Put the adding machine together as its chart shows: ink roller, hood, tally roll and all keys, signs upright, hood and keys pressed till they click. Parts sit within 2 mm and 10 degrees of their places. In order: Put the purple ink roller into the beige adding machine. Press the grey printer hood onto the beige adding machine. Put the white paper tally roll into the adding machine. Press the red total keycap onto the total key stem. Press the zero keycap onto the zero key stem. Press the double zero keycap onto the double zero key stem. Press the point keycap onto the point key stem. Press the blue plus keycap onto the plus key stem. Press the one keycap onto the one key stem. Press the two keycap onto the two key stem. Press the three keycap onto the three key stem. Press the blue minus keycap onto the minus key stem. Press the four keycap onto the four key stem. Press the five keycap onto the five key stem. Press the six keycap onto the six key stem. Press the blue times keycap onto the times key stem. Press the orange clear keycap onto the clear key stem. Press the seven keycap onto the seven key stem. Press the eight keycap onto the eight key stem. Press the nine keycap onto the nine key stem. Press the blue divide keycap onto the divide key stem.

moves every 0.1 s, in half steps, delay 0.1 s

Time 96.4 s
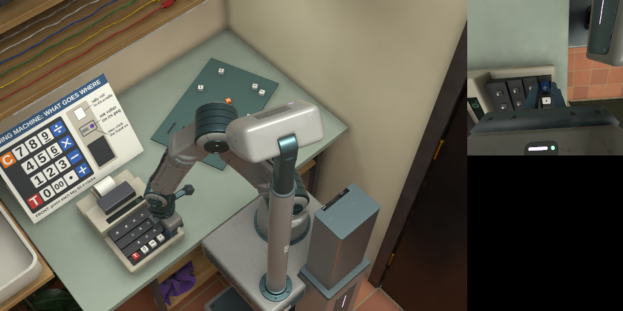C555 R438904463500600500565500424023e480768457

R501486506500502500500
R502460512500506500500
R506446540500522500500
R510452582500546500500
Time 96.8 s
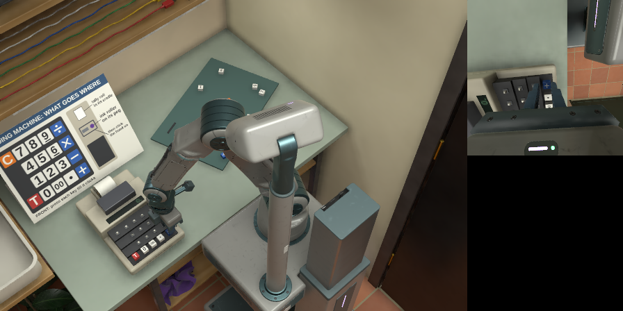C555 R438897467500600500559500419023e487765459

R515472615500568500505
R517492627500582500500
R516506623500588500500
R515510617500590498500
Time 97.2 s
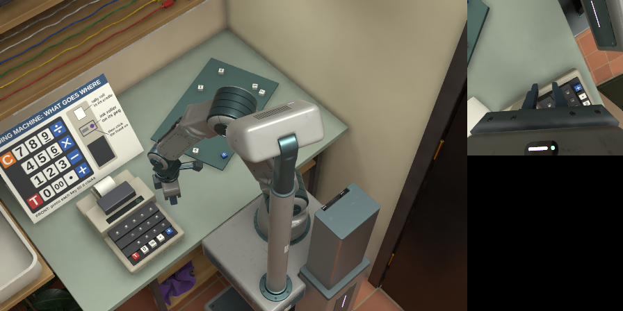C555 R441894492500600499506499400028e487765466

R514510611500590498500e457520521
R513510606502590500500e455522519
R512510602502590500500e453524521
R514508599502590500500e452526526
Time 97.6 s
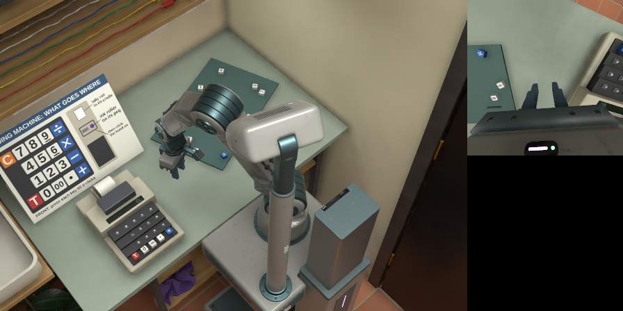C555 R444896515500600500442500418028e478770471

R513508597500590500500e451530528
R513508595500590500500
R513510595500590500500
R513510595502588500500
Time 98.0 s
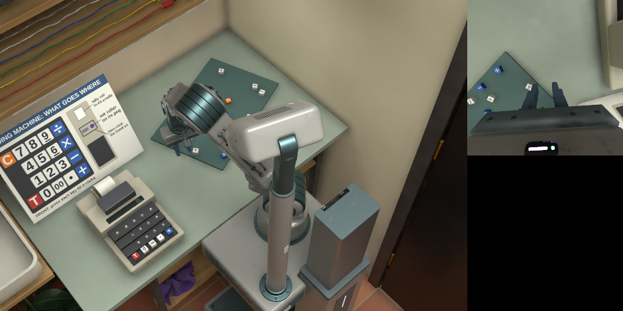C555 R447898536500600499404500473028e467777478

R513508595502588500500
R512508593500590500500e449552541
R513508595500590500500e450558547
R512510600502590500500e458560553
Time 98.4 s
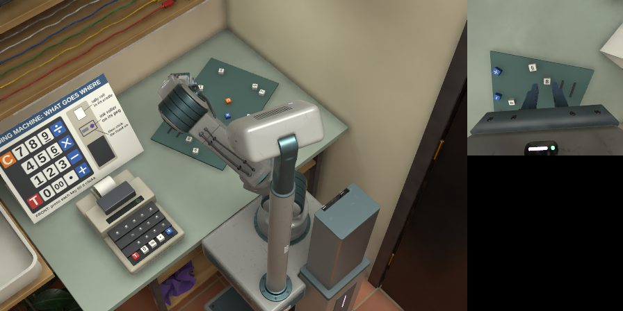C555 R449900556501600499408501538028e456788487

R512510604502590502500e463564560
R515510607500590502500
R517510615500590500500
R516510623500590500500
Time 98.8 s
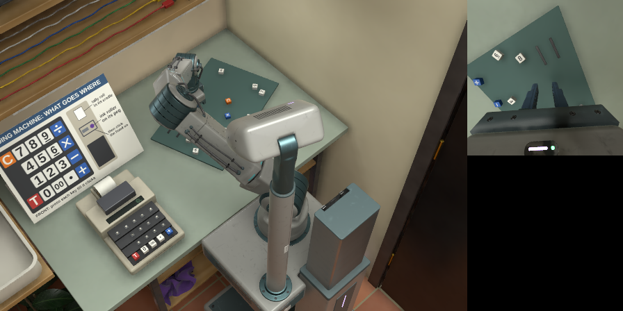C555 R452902579500600499452501588028e450803502

R517512625502584500500
R517514625502574502500
R515518605502556502500e523572583
R511524575500534502500e520560561
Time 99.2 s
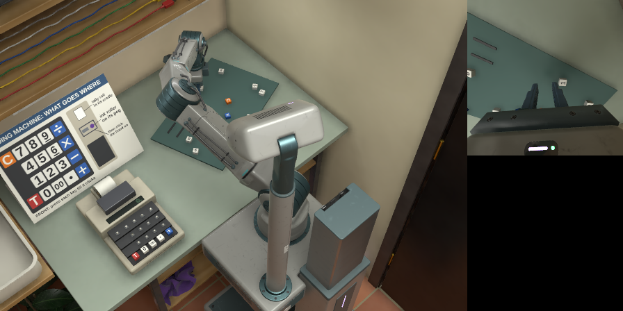C555 R455905605500600499504501600028e452820522

R504520542502514500500
R502508518502504500500
hold
hold
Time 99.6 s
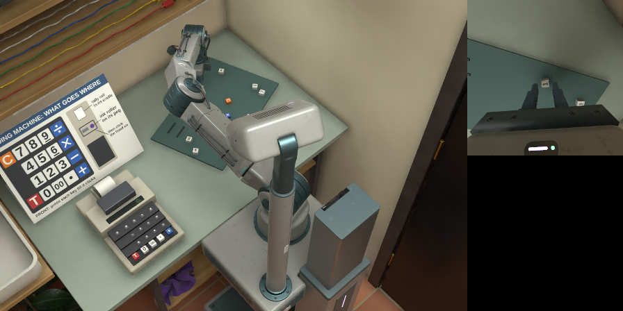C555 R456908610500600500511500599028e454825526

hold
hold
R500510500
R500522500
R502526500
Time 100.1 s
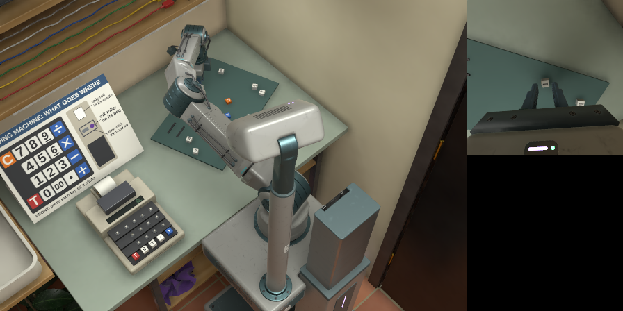C555 R456909610500600500511500599028e454826527

R502520500
R500512500
hold
hold
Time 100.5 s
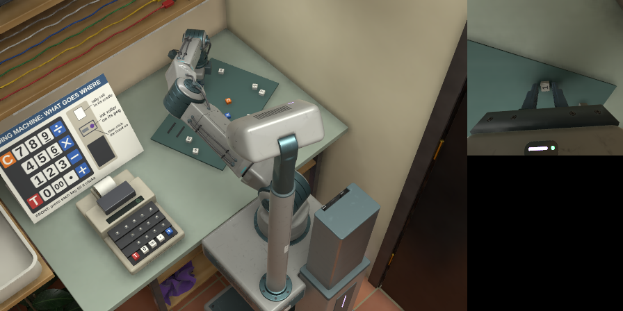C555 R456913610500600500511500599028e454827527

R500500500500500500481
hold
hold
hold
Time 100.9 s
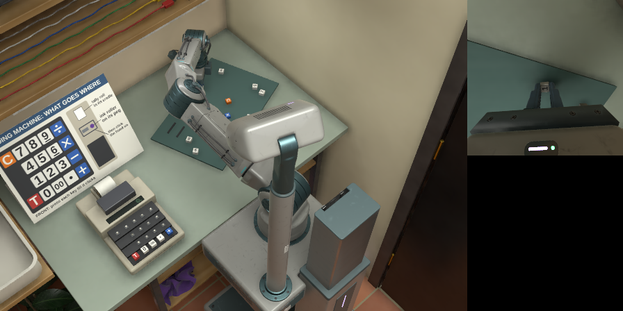C555 R456913610500600500511500599017e454827527

hold
hold
R498474490500496500500
R495450476500490500500
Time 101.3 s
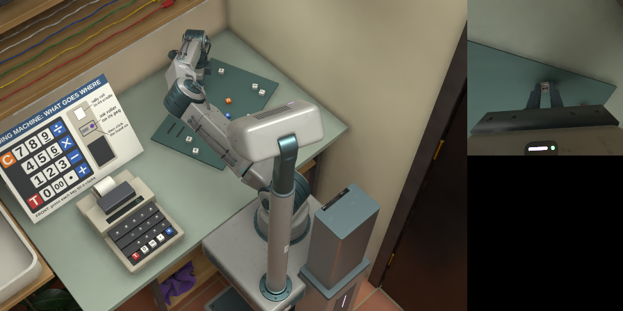C555 R456911610500600500510500600017e454826526

R485440444500472500500
R476450411500452500500
R470464388500438500500e475424403
R468478378500428500500e482428400
